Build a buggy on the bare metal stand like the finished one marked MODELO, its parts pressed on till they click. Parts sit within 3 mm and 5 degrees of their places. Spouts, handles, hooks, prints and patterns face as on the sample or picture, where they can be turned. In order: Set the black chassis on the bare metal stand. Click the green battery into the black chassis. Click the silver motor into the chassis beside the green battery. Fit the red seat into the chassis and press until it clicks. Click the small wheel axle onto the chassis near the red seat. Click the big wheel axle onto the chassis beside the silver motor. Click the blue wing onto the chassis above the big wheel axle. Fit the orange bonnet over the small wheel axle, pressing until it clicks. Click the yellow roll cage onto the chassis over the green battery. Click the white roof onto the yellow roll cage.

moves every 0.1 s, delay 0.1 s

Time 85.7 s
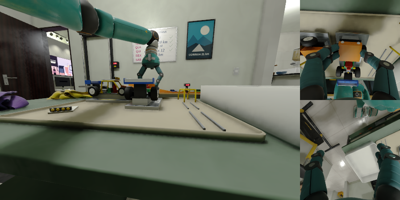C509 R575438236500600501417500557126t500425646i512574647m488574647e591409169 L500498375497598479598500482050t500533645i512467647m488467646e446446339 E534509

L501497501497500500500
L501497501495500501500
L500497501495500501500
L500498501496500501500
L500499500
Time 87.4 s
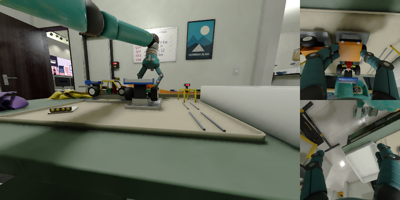C509 R575438236500600501418500557126t500425646i512574647m488574647e591409169 L500499375495596471598500482050t500534645i512467647m488467646e450448339 E534509

L500500500
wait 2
Lt500484496i500513497m500513497
Lt500499500i500501500m500501500
Lt500502500i500499500m500499500
Lt500502500i500497500m500497500
Lt500503500i500496500m500496500
Lt500505500i500495500m500495500
hold
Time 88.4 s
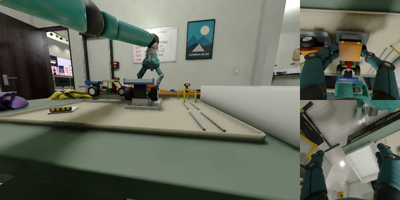C509 R575438236500600501417500557126t500425646i512574647m488574647e591409169 L500499375495596471598500482057t500537645i512463647m488463647e450448339 E534509

Lt500503500m500498500
Li500499500
hold
Lt500502500i500498500m500498500
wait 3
L499496500501500500500t500503500i500497500m500497500
L497488501503500500500
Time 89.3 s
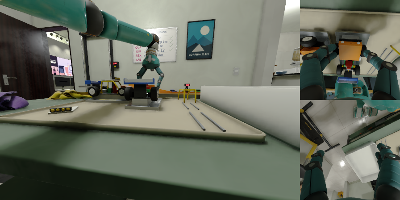C509 R575438236500600501417500557126t500425646i512574647m488574647e591409168 L500497375495596472598500482069t500544645i512458647m488458647e450447339 E534509

L491484502507500501500t500502500
L484488502513501502500
L480493502516501503500
L479495502516501503500
L484500502513501502500
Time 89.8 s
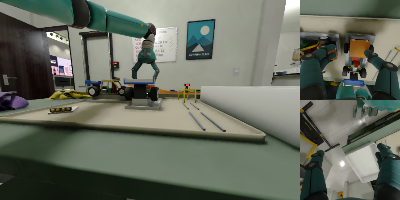C509 R575438236500600501417500557126t500425646i512574647m488574647e591409169 L491492377491600497598508482071t500545645i512456647m488457647e437442336 E534509

L491508502508500501500
L496512501
L499512500
L500510500
L499512500
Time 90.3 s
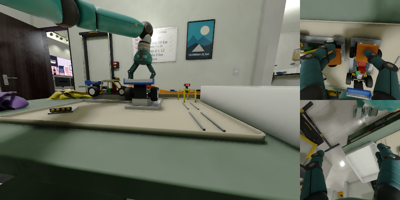C509 R575438236500600501417500557126t500425646i512574647m488574647e591409169 L489496378492600502598508483070t500544645i512456647m488457647e432443335 E534509

L499514500
L499515500t500502501
L498516500t500503502
Lt500504502
Lt500505502
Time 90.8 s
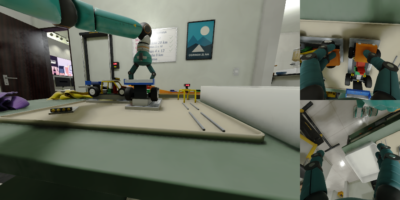C509 R575438236500600501417500557126t500425646i512574647m488574647e591409169 L490497378495600502598505483068t500542644i512456647m488457647e431443335 E534509

Lt500506502
Lt500507502
L498509500
L499499500500501506500t500507502
L507486499500506505500t500498501i500502500m500502500
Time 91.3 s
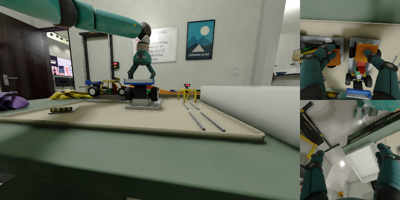C509 R575438236500600501418500557126t500425646i512574647m488574647e591409169 L489496377494600501598507483072t500545646i512456647m488457647e431443335 E534509

L519473497500514503500t500489499i500506500m500507500e521486500
L532474495500522500500t500477496i500514499m500514499
L540491494500528499500t500470493i500522497m500522497
L544505494499531499500t500507500i500497500m500497500
L545509495498531499500
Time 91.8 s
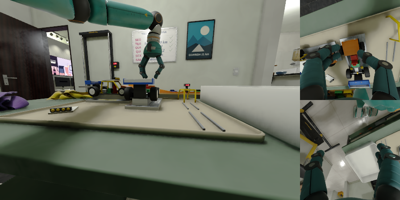C509 R575438236501600501417500557126t500425646i512574647m488574647e591409169 L506489375494600504582507444033t500522642i512472645m488473645e445440336 E534509

L546509494498532498500
L545510493498532498500
L545509494498532498500
L544509495498531499500
L542509495498530499500m500499500
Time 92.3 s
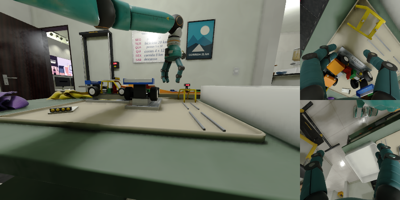C509 R575438236501600501417500557126t500425646i512574647m488574647e591409169 L531493371499600502537502407066t500542645i512459647m488460646e465444337 E534509

L538508495498527499500
L529506496499521499500
L519504497499514500500
L510502499500507500500
hold
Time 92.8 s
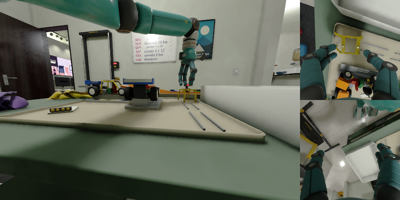C509 R575438236501600501418500557126t500425646i512574647m488574647e591409169 L545496369499600500504500400067t500543645i512459647m488459646e480448334 E534509

L501500500
hold
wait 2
L500507500
L501513499500501500500t500496500i500504500m500504500
L501514499i500503500m500503500
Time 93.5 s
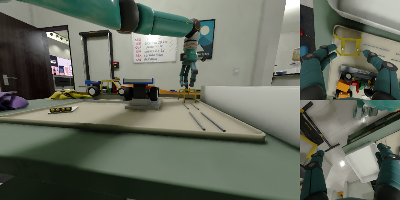C509 R575438236500600501418500557126t500425646i512574647m488574647e591409169 L545499369500600500503500400066t500542645i512459647m488459646e480449334 E534509

L500511500t500486498i500511499m500511499
L499507500t500497500i500503500m500503500
L500502500t500487498i500511499m500511499
Lt500505501i500497500m500497500
hold
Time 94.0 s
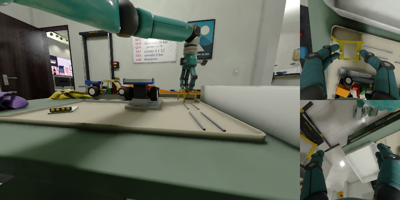C509 R575438236500600501417500557126t500425646i512574647m488574647e591409169 L545502369500600500503500400049t500533645i512467646m488467646e479450335 E534509

L500500500t500506501
Lt500496501i500504501m500504501
Lt500495500i500505500m500504500
Li500505500m500505500
Li500505500m500505500
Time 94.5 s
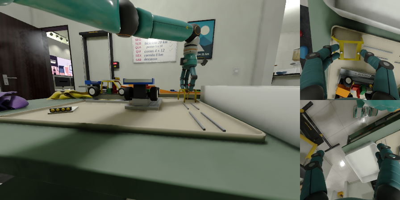C509 R575438236500600501418500557126t500425646i512574647m488574647e591409169 L545502369500600500503500400050t500534646i512468647m488468647e479450335 E534509

Lt500493499
Lt500481495i500513497m500513497
Lt500470490i500521494m500520494
Lt500469489i500523493m500523493
L500498500t500469488i500524493m500524493
L499489500t500469489
L494478498
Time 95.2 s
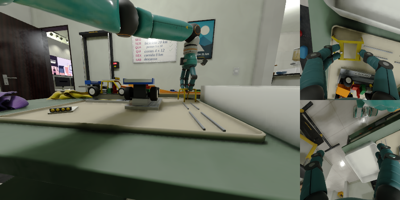C509 R575438236500600501417500557126t500425646i512574647m488574647e591409168 L545500369500600500503500400046t500531645i512469646m488469646e479449334 E534509

L479469492500502499500e474478503
L463466487500505500500e455476505
L451470483500506500500
L446476480500506500500
L444477480500507500500
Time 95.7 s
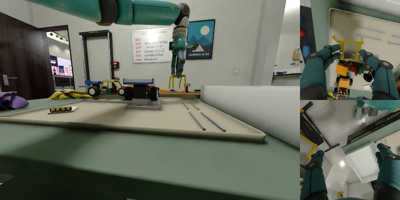C509 R575438236500600501418500557126t500425646i512574647m488574647e591409169 L525485362500600501495501400046t500531645i512469646m488469646e455440336 E534509

L445479480500507500500
L443483479500507500500
L448492481499506500500
L463513486499505500500
L480530492e475509495
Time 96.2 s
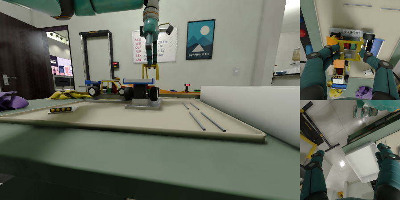C509 R575438236500600501418500557126t500425646i512574647m488574647e591409169 L497482352502600502482503402046t500531645i512469646m488469646e427440332 E534509

L492530497e488506498
L498520500
L500509500
L500503500
hold
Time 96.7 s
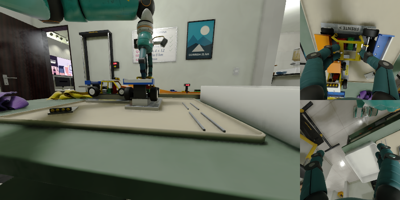C509 R575438236500600501418500557126t500425646i512574647m488574647e591409168 L496490351501600502483502402046t500531645i512469646m488469646e423442332 E534509

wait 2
L500501500500502501500
L500503499
L500504499500501501500
L500505500
L500505500
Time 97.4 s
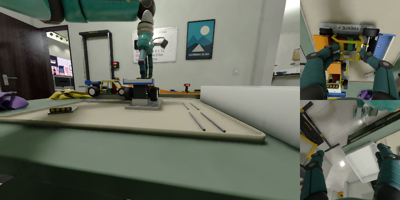C509 R575438236500600501418500557126t500425646i512574647m488574647e591409168 L496491351500600502480502402046t500531645i512469646m488469646e424442332 E534509

L500506500
L499507500
L499508500
L500511500
L500513501
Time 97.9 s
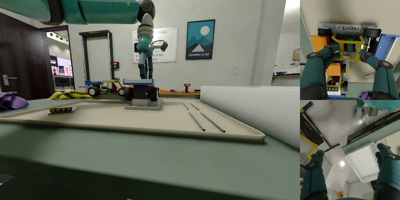C509 R575438236501600501417500557126t500425646i512574647m488574647e591409169 L496493351501600502481502402046t500531645i512469646m488469646e423443332 E534509

L500515501
L500517501
L499517501
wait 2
L500512501
L500508501t500477493i500519496m500518496
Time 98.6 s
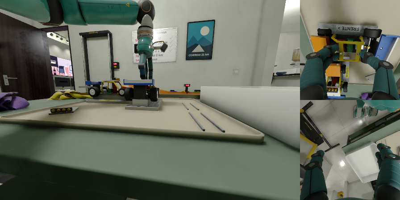C509 R575438236500600501417500557126t500425646i512574647m488574647e591409169 L496494352501600503481503402045t500531644i512468646m488468646e423443333 E534509

L500506501t500492498i500507499m500506499
L500504501t500501500i500499500m500499500
L500503501t500502500i500498500m500498500
Lt500503500i500497500m500497500
Lt500503500i500496500m500496500
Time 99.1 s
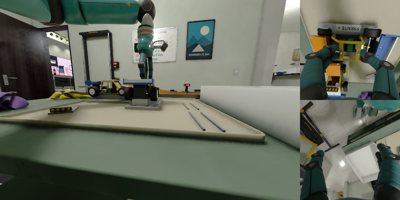C509 R575438236500600501417500557126t500425646i512574647m488574647e591409169 L496493351500600502481502402050t500534644i512467646m488467646e423443332 E534509

Lt500507501i500494501m500494501
hold
hold
hold
L500498500t500503500i500497500m500497500
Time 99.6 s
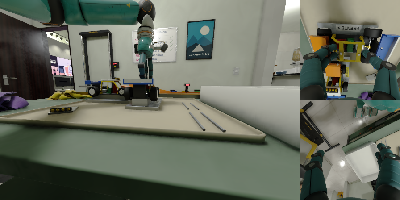C509 R575438236501600501418500557126t500425646i512574647m488574647e591409168 L496494351500600502481502402063t500541645i512461647m488461647e423443332 E534509

L499490499t500502500
L496481498t500504500i500496500m500496500
L483477493500495500500t500506500i500494500m500494500
L468481486499490500500
L456496481499488500500
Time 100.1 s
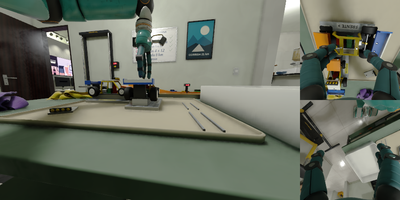C509 R575438236500600501417500557126t500425646i512574647m488574647e591409168 L491486349500600502485502401073t500546645i512456647m488456647e417442329 E534509

L451512479499486500500
L449519477499485500500
L449520477499486500500
L449520477499485500500e454513458
L448520478499485500500e459516455
